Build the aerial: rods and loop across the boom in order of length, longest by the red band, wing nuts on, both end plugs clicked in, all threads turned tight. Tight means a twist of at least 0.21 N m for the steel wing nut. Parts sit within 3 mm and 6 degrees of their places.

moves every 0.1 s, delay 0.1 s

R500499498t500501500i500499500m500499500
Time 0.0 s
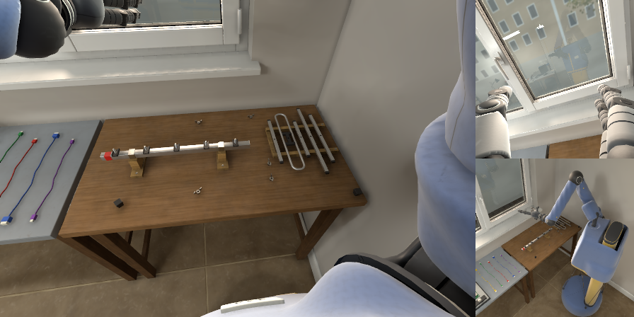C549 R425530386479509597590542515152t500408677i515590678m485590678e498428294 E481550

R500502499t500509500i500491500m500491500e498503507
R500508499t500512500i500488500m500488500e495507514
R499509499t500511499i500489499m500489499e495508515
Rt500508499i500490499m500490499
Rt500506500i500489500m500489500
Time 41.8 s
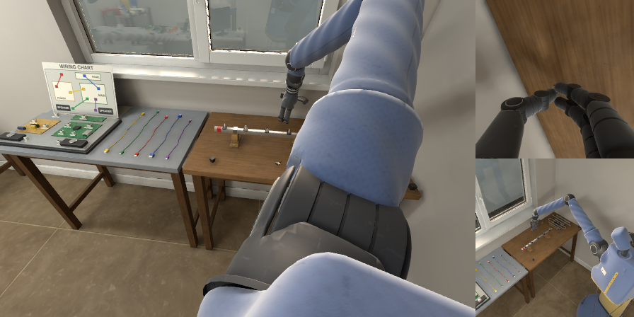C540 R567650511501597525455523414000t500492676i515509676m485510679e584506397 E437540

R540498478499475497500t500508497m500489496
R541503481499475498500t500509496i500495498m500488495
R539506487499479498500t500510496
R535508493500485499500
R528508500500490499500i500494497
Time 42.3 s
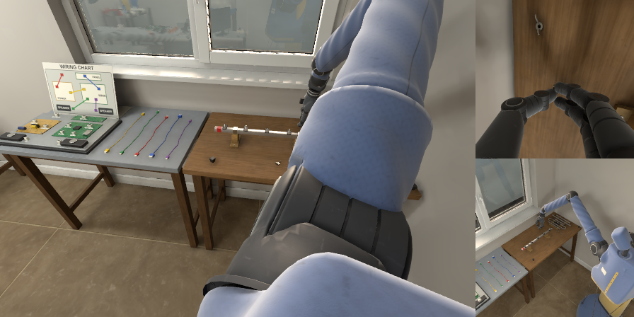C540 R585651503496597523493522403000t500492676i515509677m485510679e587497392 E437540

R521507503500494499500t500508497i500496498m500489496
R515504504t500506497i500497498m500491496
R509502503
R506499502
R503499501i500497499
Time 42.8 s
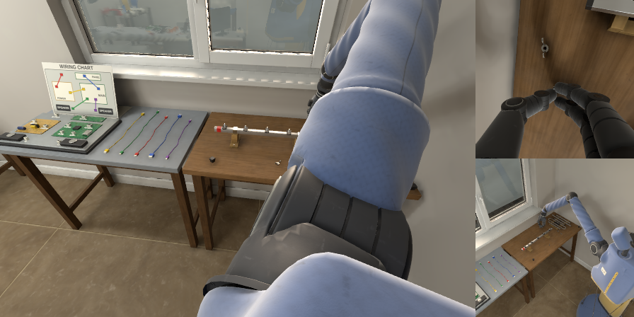C540 R596655505494597522503522403000t500492676i515509676m485510679e588501393 E437540

hold
hold
hold
R500499498
R500500498
R500501499
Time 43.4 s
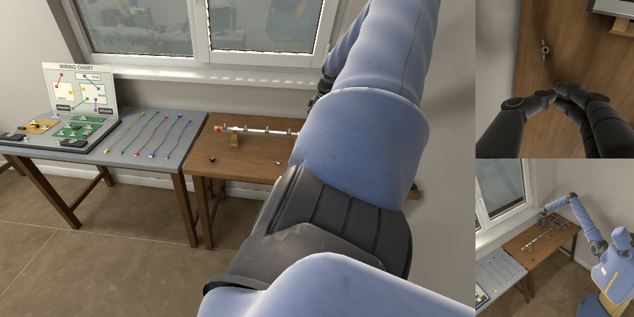C540 R596656505495597522503522403000t500492676i515509677m485510679e588502393 E437540

R500501499
R500501499
R500501499
R500502499
R500498499t500508497i500496498m500489495
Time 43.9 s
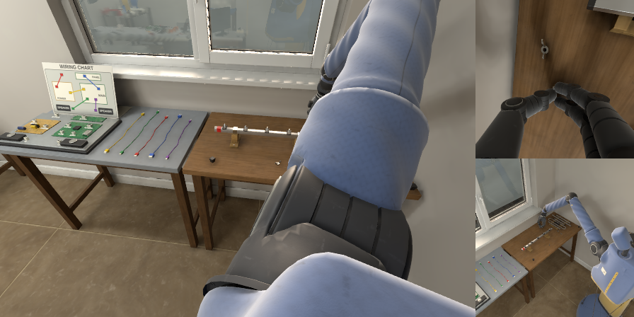C540 R596657505495597522503523403000t500492676i515509676m485510678e588503394 E437540

hold
hold
hold
hold
hold
Rt500505498i500497499m500494497
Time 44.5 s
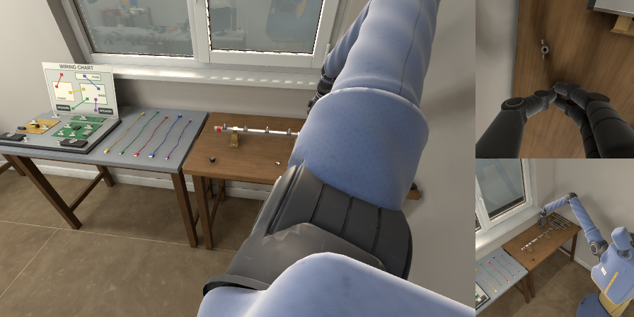C540 R596657505495597522503522403000t500492676i515508676m485510678e588503393 E437540

Rt500501500i500499500m500499500
Rt500499500i500501500m500501500
Rt500497500i500503500m500502500
Rt500496500i500504500m500503500
Rt500492499i500507500m500506499
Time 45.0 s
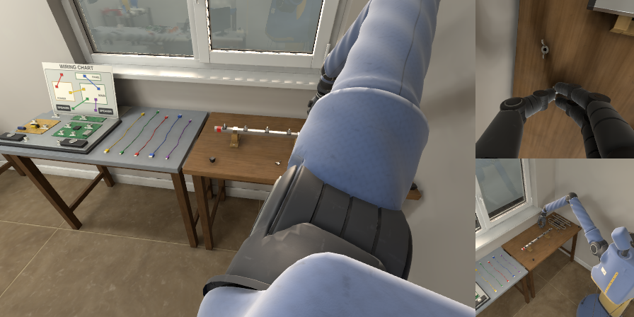C540 R596657505495597522503522403000t500490677i515510676m485512679e588503393 E437540

Rt500486500i500511501m500509500
Rt500490500i500508501m500507500
Rt500495500
Ri500502501m500503500
Ri500502501
Ri500503501
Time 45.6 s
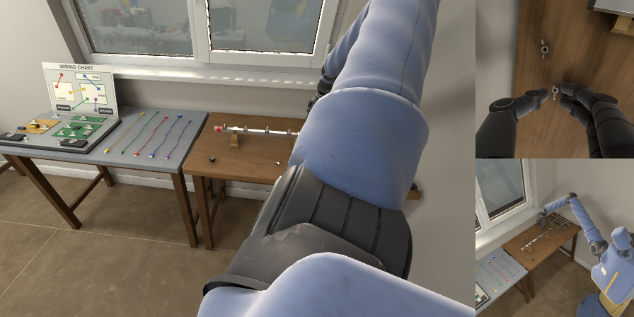C540 R596657505495597522503522403020t500477676i515519677m485521678e588503393 E437540

hold
Ri500503502m500499500
Rm500499500
R500498498i500504502
R501496498
R502493497500502501500i500501500
R503488495501504500500t500504499i500496499m500497499
R506484492502508499500t500508497i500492497m500494498
R508481489504514499500t500501500i500498500m500499500
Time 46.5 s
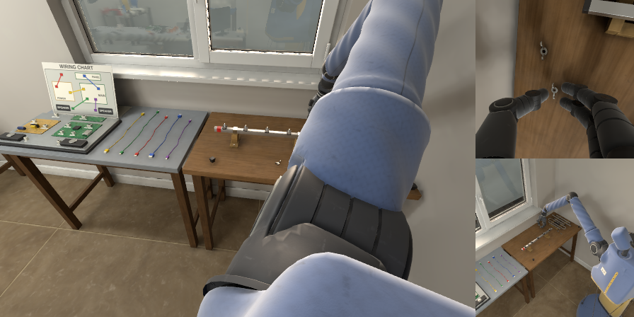C540 R597654504495597523500523403020t500478676i515520678m485520678e589501392 E437540

R510480487506519499500t500500501i500499500m500499500
R514481485507524500500t500497502i500502501m500502501
R516485484507529501500
R518489482506533503500
R519491482506534505500
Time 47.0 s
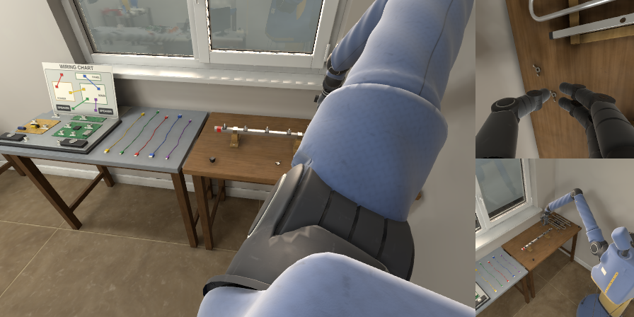C540 R604646498507594533464533413015t500480676i515518678m485518678e595491383 E437540

R520492482505534508500i500501500
R521493482502533510500
R520495482499533512500
R519497484496532513500
R519498486493530513500
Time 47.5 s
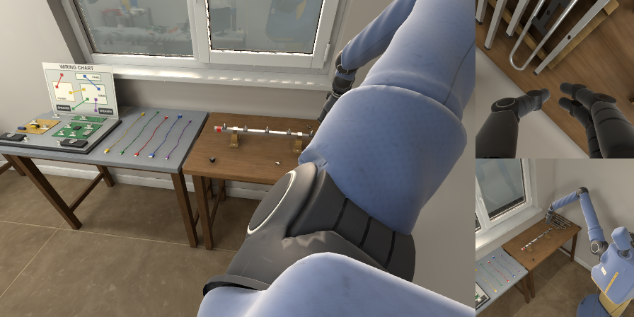C540 R615642489513594532415527454016t500480677i515519678m485518678e606490374 E437540

R518499487490528513500
R515501488488526513500
R513504490487522512500
R511506492488517510500
R508507494491512507500
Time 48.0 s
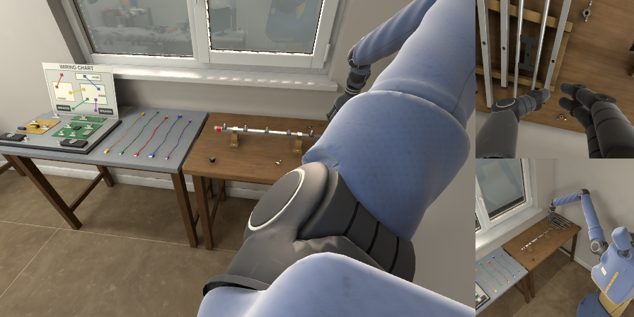C540 R623643482501599511400501500016t500480677i515519678m485518678e612499374 E437540

R505506496494508504500
R502505497497504502500
R501503498499502501500
hold
R500499499
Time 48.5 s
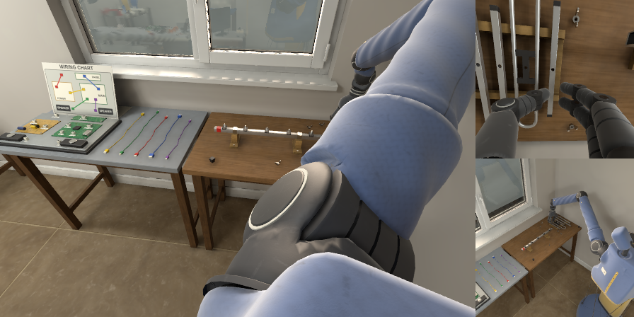C540 R626647480494600502401494514016t500480677i515519678m485518678e612505377 E437540

hold
hold
hold
hold
R499499499
hold
R499499499
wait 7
R501503496499500500500
R503508494499501499500
R502511496
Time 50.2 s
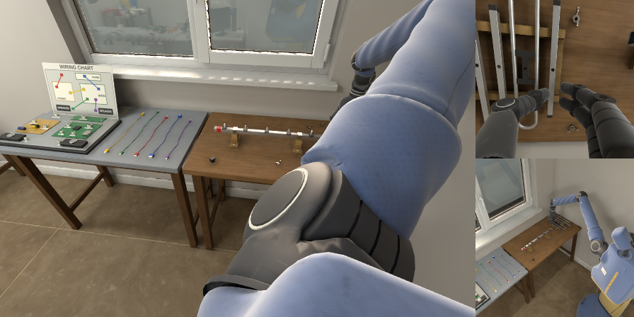C540 R626648479494600501401494515016t500480677i515519678m485518678e611506378 E437540

R499511498
R498509499
R499507499t500504500i500496500m500496500
R499504499t500505500
R499502499t500505500i500496500m500495500
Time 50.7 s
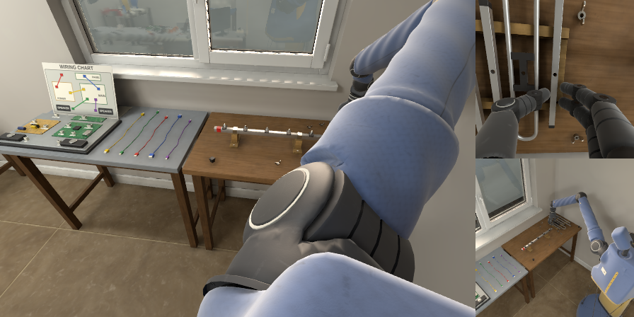C540 R627654478495600501401495515015t500481677i515518678m485518678e612509379 E437540

Rt500501500i500496500m500495500
Rt500501500i500499500m500499500
Rt500511495i500493497m500492497
Rt500522489i500485493m500485493
Rt500528485i500479490m500479490
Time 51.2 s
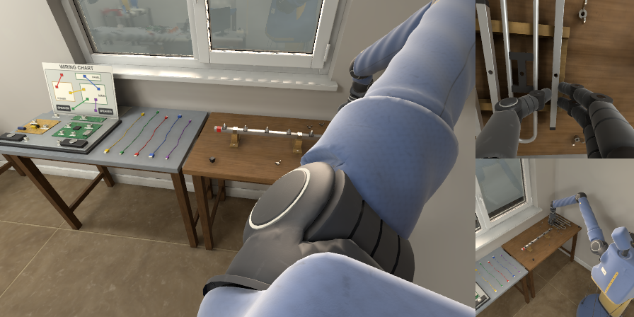C540 R626655478495600501401495515008t500484677i515514678m485515678e612509379 E437540

R499496499i500480491
R498492499
R496485499
R492479499
R486471498
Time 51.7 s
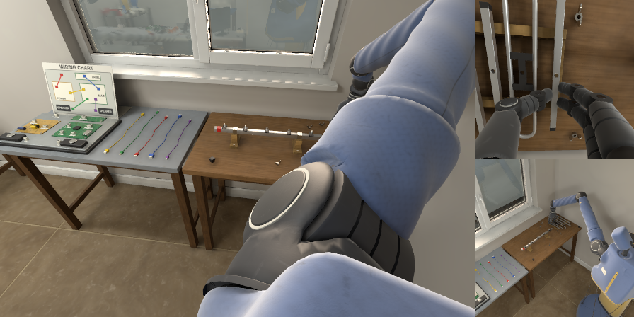C540 R625651478495600501401495515006t500486676i515514677m485514678e612507378 E437540

R479465497
R471461497
R463461497
R457465496
R451471496
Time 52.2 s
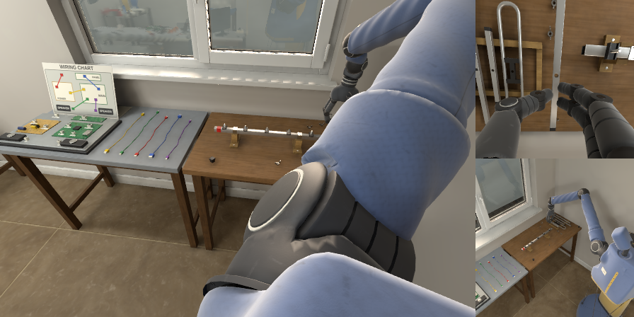C540 R611633477495600501401495516006t500486676i515514677m485514678e610495373 E437540

R447479496
R444486495
R444493495
R445498495
R450502496
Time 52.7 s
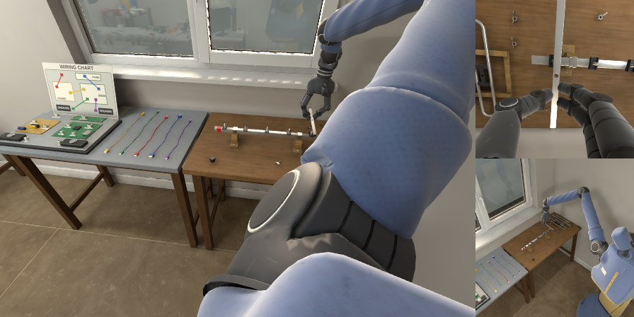C540 R582625475495600501401495516006t500486675i515514677m485514678e607489372 E437540

R456505496500499500500
R465506496
R474506497
R483506498
R489505498
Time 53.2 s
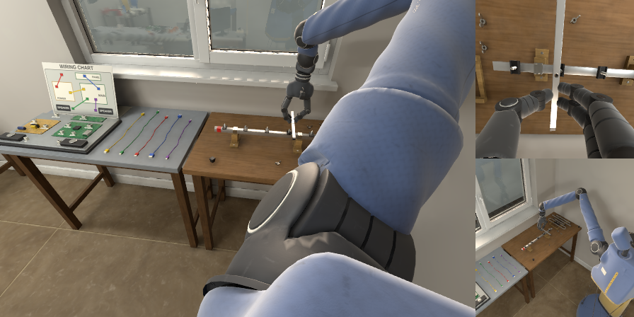C540 R563629474496600501401496515006t500486675i515514677m485514678e603492377 E437540

R495503498500500501500
R499501498
Rt500525487i500479491m500479490
R500498499
hold
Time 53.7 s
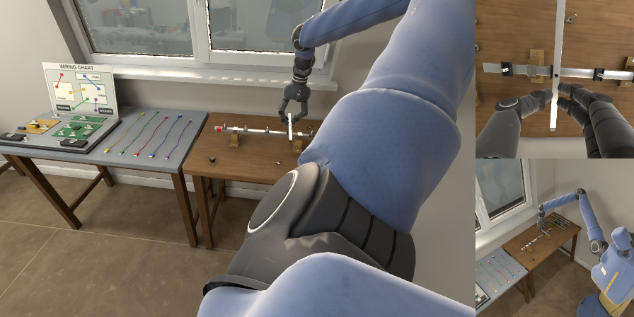C540 R561631473495600501401495515006t500486676i515514677m485514678e603494379 E437540

hold
hold
hold
hold
R501498498
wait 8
R500499499
R500502500499500499500
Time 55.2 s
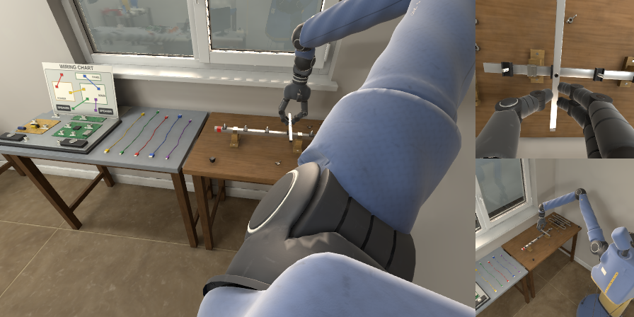C540 R561631473495600501401495515006t500486676i515514677m485514677e603494378 E437540

R500504500499501498500
R500505500
R501503499499500499500
R501502498
R500501498
